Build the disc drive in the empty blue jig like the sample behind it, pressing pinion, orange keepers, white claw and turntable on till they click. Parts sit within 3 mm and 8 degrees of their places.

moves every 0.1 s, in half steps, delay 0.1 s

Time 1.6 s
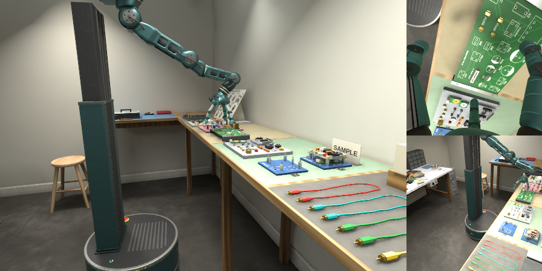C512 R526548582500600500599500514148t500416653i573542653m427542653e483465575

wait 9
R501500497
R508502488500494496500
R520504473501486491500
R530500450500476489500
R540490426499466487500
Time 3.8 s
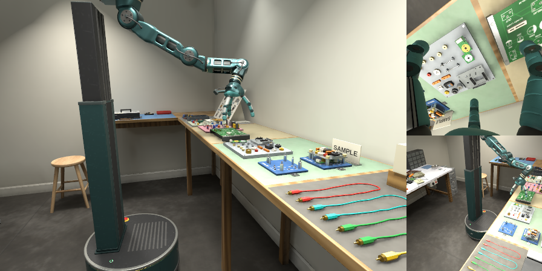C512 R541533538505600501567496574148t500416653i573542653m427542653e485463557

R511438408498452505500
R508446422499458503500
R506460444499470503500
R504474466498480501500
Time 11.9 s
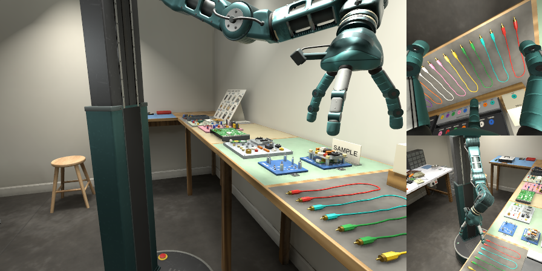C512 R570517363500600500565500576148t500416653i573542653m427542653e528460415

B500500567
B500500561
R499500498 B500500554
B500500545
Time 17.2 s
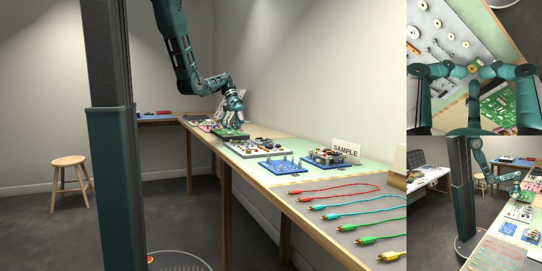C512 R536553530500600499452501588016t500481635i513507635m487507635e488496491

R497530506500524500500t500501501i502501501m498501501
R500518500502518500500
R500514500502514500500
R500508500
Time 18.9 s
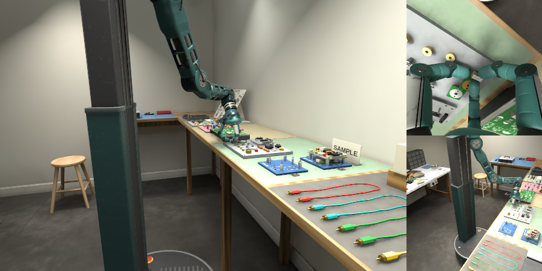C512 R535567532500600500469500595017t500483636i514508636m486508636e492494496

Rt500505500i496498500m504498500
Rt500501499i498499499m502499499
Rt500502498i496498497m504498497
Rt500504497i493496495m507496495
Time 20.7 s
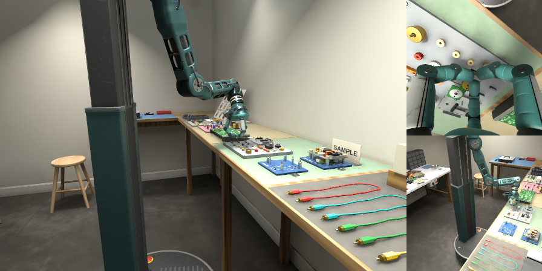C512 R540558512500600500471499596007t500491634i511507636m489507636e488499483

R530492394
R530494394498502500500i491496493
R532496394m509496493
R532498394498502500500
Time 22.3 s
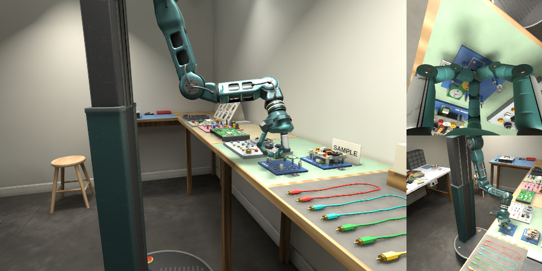C512 R561560442499600501474499597007t500490634i511507636m489507636e492500464

Ri491496493m509496493
R497504504496502497500i491496493m509496493
R495510505494502497500i491496493m509496493
R495514505i491496493m509496493
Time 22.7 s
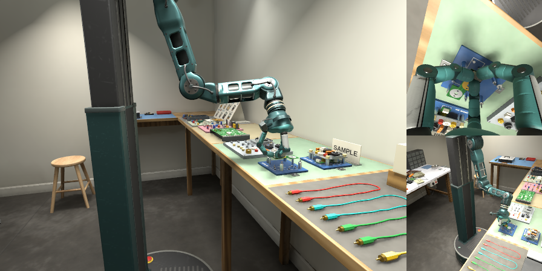C512 R561561442500600500475500597007t500490634i511507636m489507636e491500464

R498516502498500500500i491496493m509496493
R500516500i491496493m509496493
R502516500i491496493m509496493
R502516500i491496493m509496493
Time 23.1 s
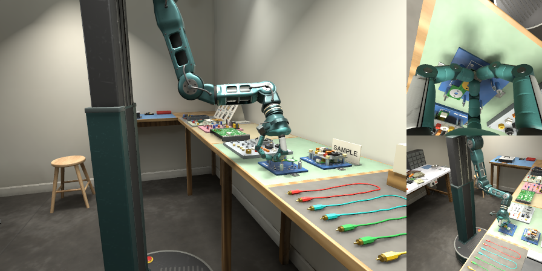C512 R560564443500600498475502597007t500490634i511507636m489507636e490500464

R500516500i491496493m509496493
Ri491496493m509496493
Ri491496493m509496493
R500500500i491496493m509496493
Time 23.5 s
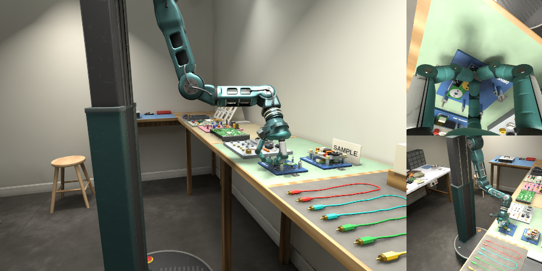C512 R561567443500600498475502597007t500490634i511507636m489507636e491500464

Ri491496493m509496493
Ri491496493m510496493
Ri491496493m510496493
R500502498i490496493m510496493
R500506498i490496493m510496493
R500508498i490496493m510496493
R500508500i490496493m510496493
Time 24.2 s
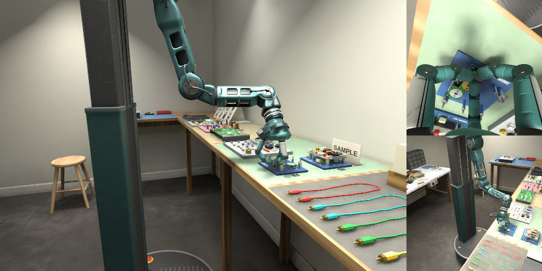C512 R561567442501600498475502597007t500490634i511507636m489507636e491500464

R500508500i490496493m510496493
R500508500i490496493m510496493
R500508500i490496493m510496493
R500506500i490496493m510496493
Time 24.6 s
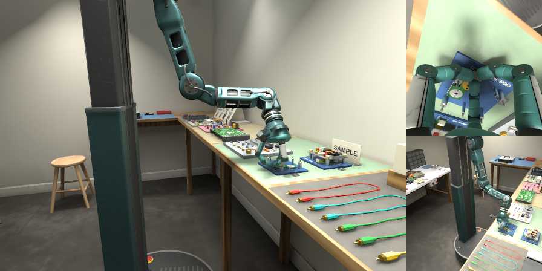C512 R561569442500600498475502597007t500490634i511507636m489507636e491500464

Ri490496493m510496493
Ri490497493m510496493
Ri490496493m510497493
Ri493497495m507497495
Rt500501500i497499498m503499498
Rt500499500i501500500m499500500
Rt500498500i501501500m499501500
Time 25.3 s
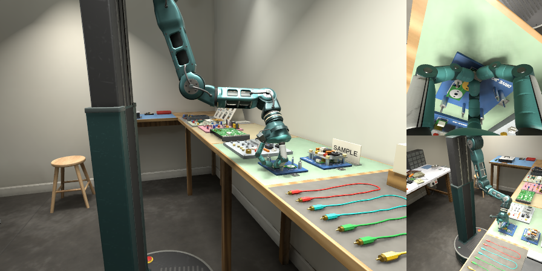C512 R561569442501600498475502597007t500491634i511507636m489507636e491500464

Rt500497500i502501500m498501500
Rt500497500i503502500m497502500
Rt500497501i502501500m498501500
Rt500497501
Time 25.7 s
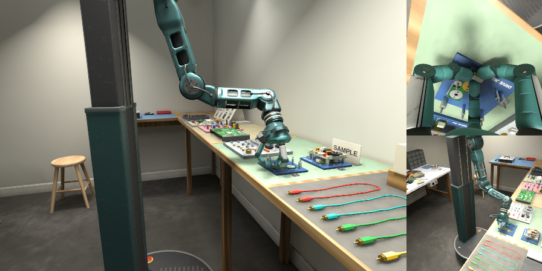C512 R561570442500600498475502597012t500488634i513508636m487508636e491500464

R500498500t500497502
R500486500
R501470504500498500500t500498501
R506452523500486500500
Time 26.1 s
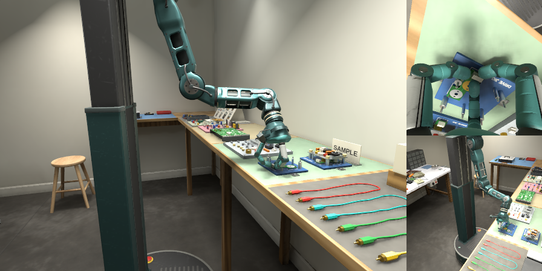C512 R561569442501600498475502597016t500484636i514508636m486508636e491500464

R512442547502472500500
R517444572502456500500
R523456586500448500500
R523470594500444502500
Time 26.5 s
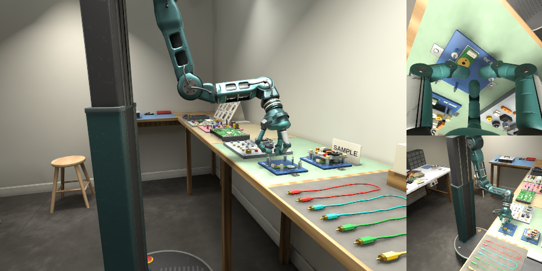C512 R563558451501600498458502591016t500483636i514508636m486508636e489500466

R525478594502442502500
R525484594502442500500
R523488594502442500500
R523492594502444500500
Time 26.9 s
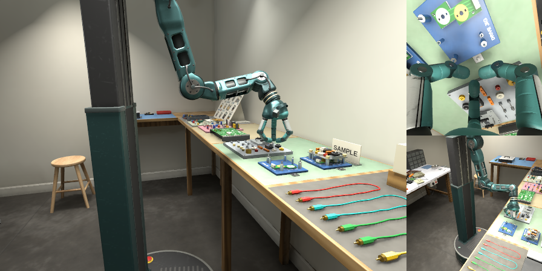C512 R568553470501600498426501567016t500483636i514508636m486508636e490500470

R525496594502444500500
R525500592502442500500
R525502592502442500500
R523508592502444500500
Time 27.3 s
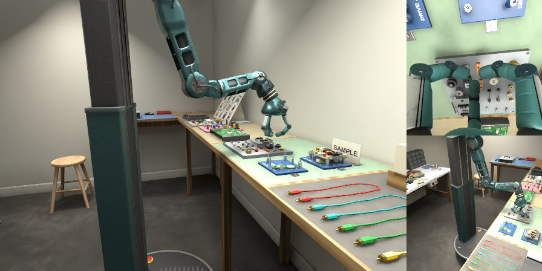C512 R573552489500600499405501532016t500483636i514508636m486508636e493499474

R523512594502444500500
R522518590502446500500
R519526581502450500500
R514530556502466500500
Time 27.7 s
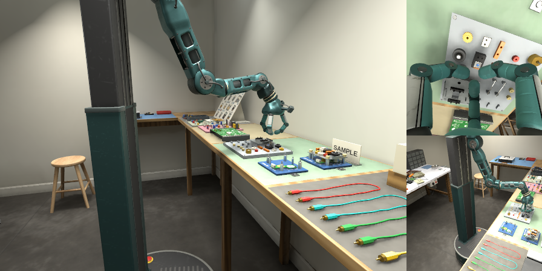C512 R577554508500600499400500492016t500483636i514508636m486508636e500496480

R509528530502482498500
R502516511502492498500
R500506502
hold
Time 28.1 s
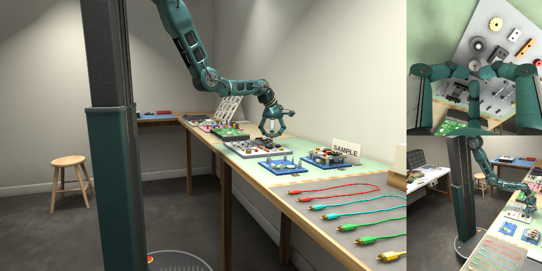C512 R579560516500600500403500475016t500483636i514508636m486508636e504493483

hold
R500508498t500503500i498499500m502499500
R500516498t500501500
R500522498t500503499i496498498m504498498
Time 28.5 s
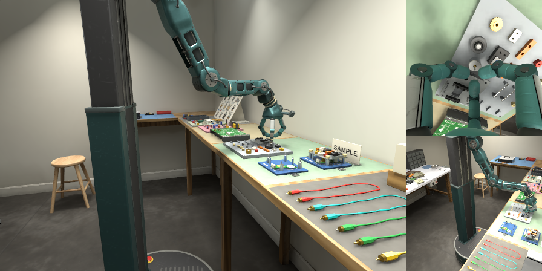C512 R579560516500600500403500475016t500484636i514508636m486508636e504493483

R500520498t500500501i500500501m500500501
R500520500500502500500t500502499i497499498m503499498
R498518500t500501501i500500501m501500501
R500512500t500501499i498499499m502499499
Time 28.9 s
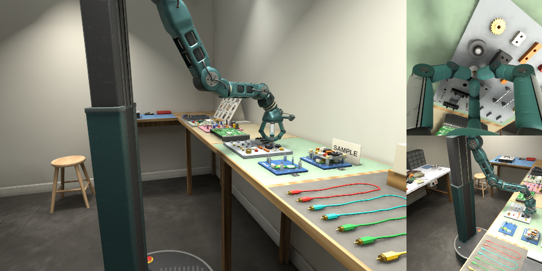C512 R579565516500600500403500476011t500486636i512507636m488507636e504493483

Rt500503498i495497497m504497497
R500500500t500501500i499500500m501500500
Rt500503499i497499498m503498498
Rt500501502i500500503m500500503
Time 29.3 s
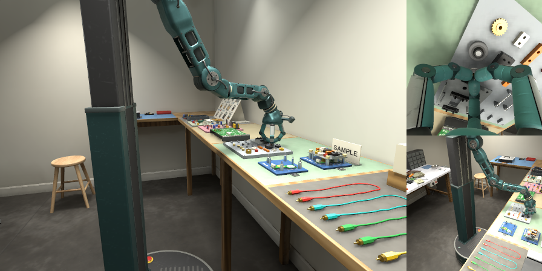C512 R579566516500600500403500476004t500488635i508505634m491505634e505493483

Rt500503501i498499502m502499502
Rt500503501i498499502m502499502
Rt500504500i496498500m504498500
Rt500501500i499499499m502499499
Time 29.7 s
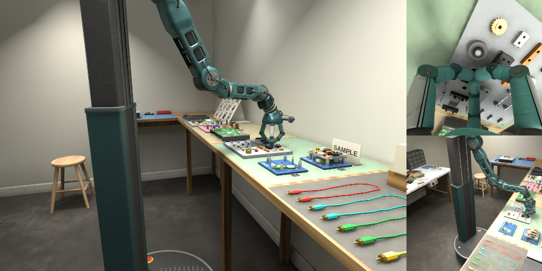C512 R579566516500600500403500476001t500491636i507504637m492504637e505493483

Rt500503497i495497495m505497495
Rt500506495i491495492m509495492
Rt500507494i490494491m510494491
Rt500504497i494497496m507496495
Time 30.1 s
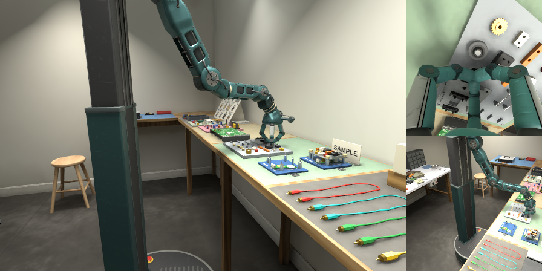C512 R579566516500600500403500476000t500492636i506504635m493504636e505493483

hold
hold
R500494500
R500486500
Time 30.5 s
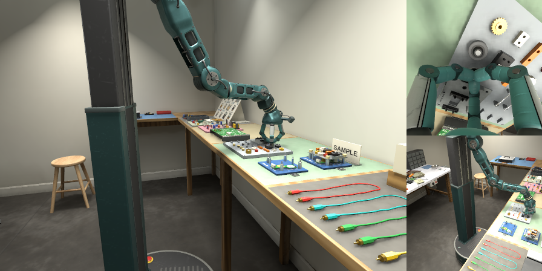C512 R579566516500600500403500476000t500492636i506504635m493504636e505493483

R500472500
R500462500
R500458500
R500462500
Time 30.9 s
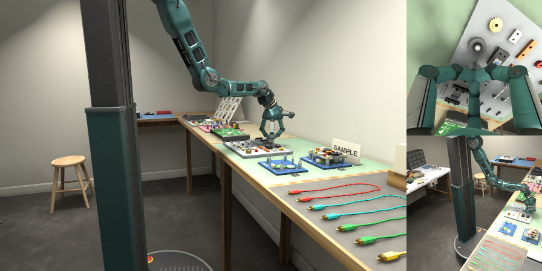C512 R579560516500600500403500476000t500492636i506504635m493504636e503494482

R500476500
hold
hold
hold
R499492482500510500500
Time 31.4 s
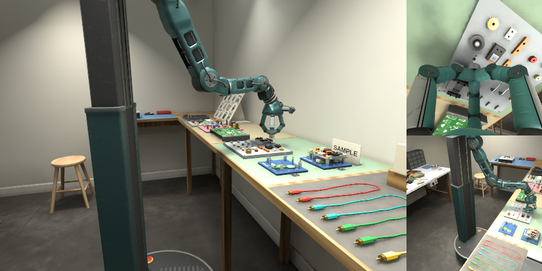C512 R579556516500600500403500476000t500492636i506504635m493504636e503494482

R499484461500524500500
R498484436500540502500
R497488420500550502500
R495492409500556500500
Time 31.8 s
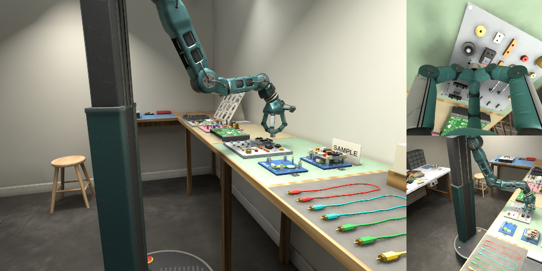C512 R579554509500600500400500491000t500492636i506504635m493504636e501495480

R495496407500556500500t500505496m506496495
R495498407500558500500m507495495
R497500408500558500500t500506495i493496495m508495494
R497502408500558500500t500505496i494496496m507495495
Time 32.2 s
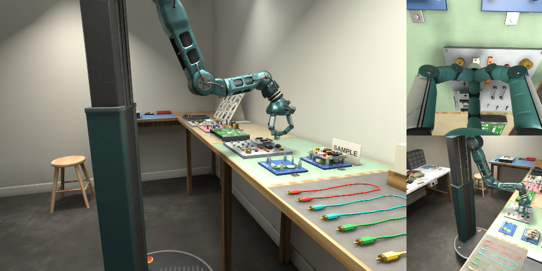C512 R578553491500600502405500530000t500492636i506504635m493504636e498497475

R497504410500556500500i495497496m506496495
R495508409500556500500m506496495
R495510409500558500500m506496495
R495512407500558500500m506496495
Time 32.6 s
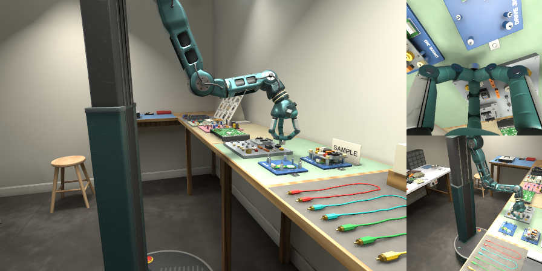C512 R577553472501600502425499566000t500492636i506504636m493504636e498497471

R495516409500556500500m506496495
R496522412500554500500m506496495
R497530418500552500500m506495495
R497534438500538500500m506495495
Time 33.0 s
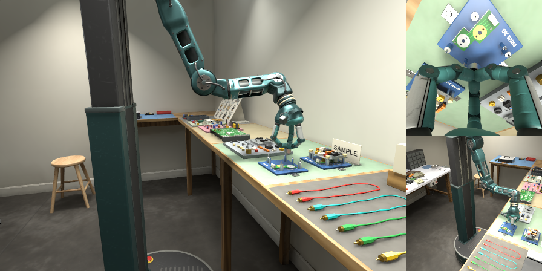C512 R576557453502600503457498590000t500492636i506504635m493504636e501496466

R496534465498522500500t500506495i494496495m507495494
R498522487498508500500i493496494m508494493
Rt500505496i495497497m506496496
Rm506496496
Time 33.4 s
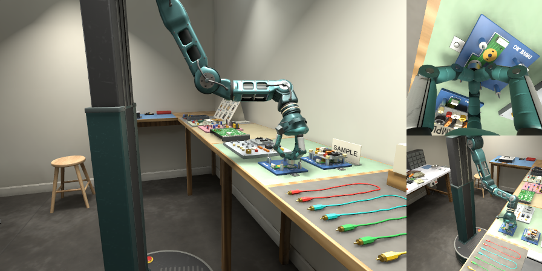C512 R576563444503600502475499597000t500492636i506504635m493504636e505495464

Rm506496496
Rm506496496
R500502502498500500500
R499504504498502498500
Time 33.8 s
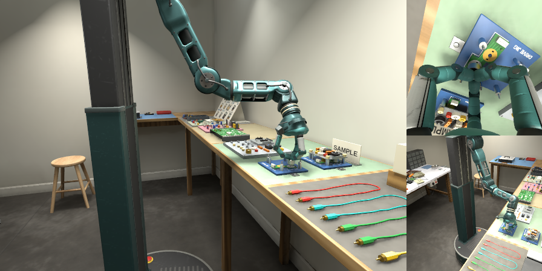C512 R576563444503600502474499597000t500492636i506504636m493504636e505495464

R499504504
R500506502m506495496
R500506500m506495496
R500508498m506495496
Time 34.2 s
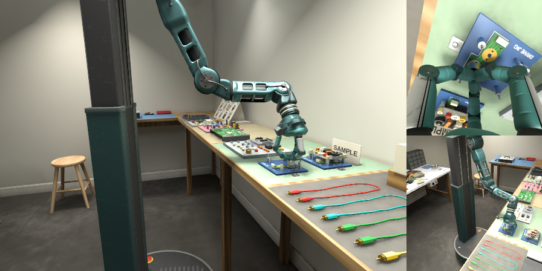C512 R576564445504600501475500597000t500492636i506504636m493504636e504495464

R500506498m505495496
R500506500m505495495
Rm505495495
Ri496497497m505495496
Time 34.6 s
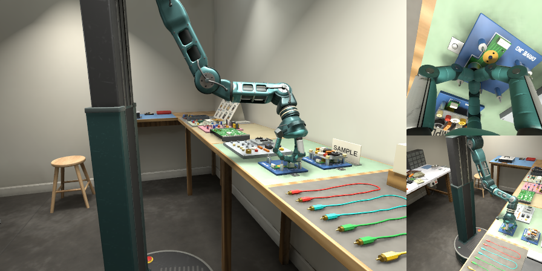C512 R576566445504600501475500597000t500492636i506504636m493504636e505495464

R500500500i496497497m505495496
Ri496497497m505495495
Rt500504496i496497497m504496496
Rt500502499i499499499m502498499
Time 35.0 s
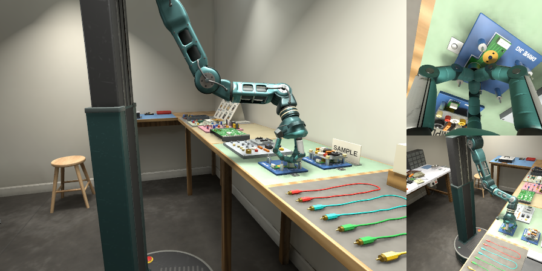C512 R576566445504600501475500597000t500492636i506504636m493504636e505495464

Rt500499500i501500500m499500500
Ri501501500
Rt500498500i502501500m498501500
Rt500497500i502501500m498501500
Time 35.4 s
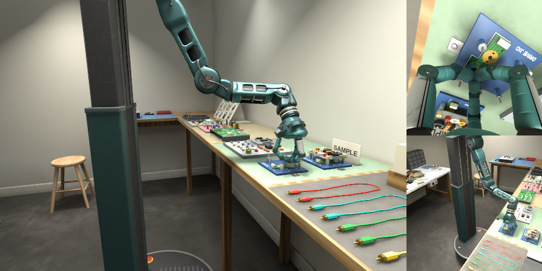C512 R576566445504600501475500597002t500490636i508504636m492505636e505495464

Ri502501500m498501500
Ri502501500m498501500
R500498500i502501500
R500488500
R497476504500498500500
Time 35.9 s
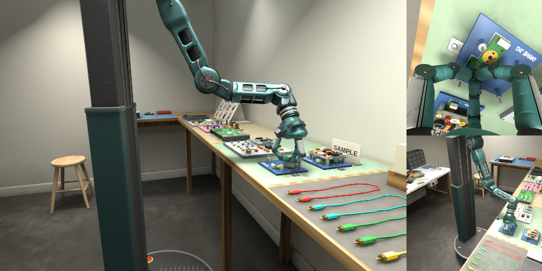C512 R576566445504600501475500597007t500488636i510506636m490506636e505495464

R486466522500494500500
R473460544500490502500
R459464566500486502500
R448472580500482502500
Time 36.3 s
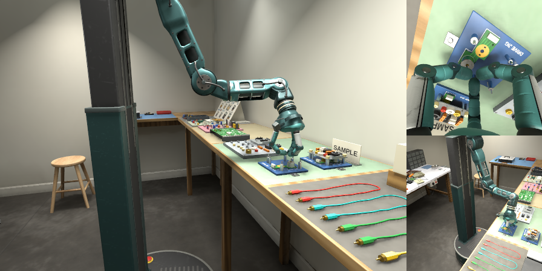C512 R573559449503600501472500596008t500488636i511506636m490506636e500497465

R443484589499480504500
R442490591499480504500
R444498591500480502500
R445504589500480502500
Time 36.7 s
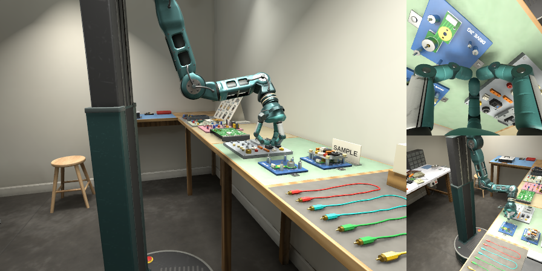C512 R562555466502600500459500591008t500488636i511506636m489506636e489500469

R445508587500480502500
R448514580501482504500
R462518560502486502500
R477522538502490502500
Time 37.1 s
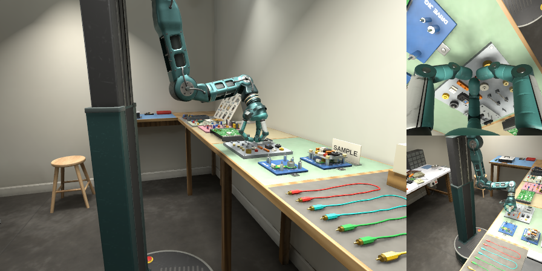C512 R551556484501600500447501585008t500488636i511506636m489506636e481501471

R488516518
hold
hold
hold
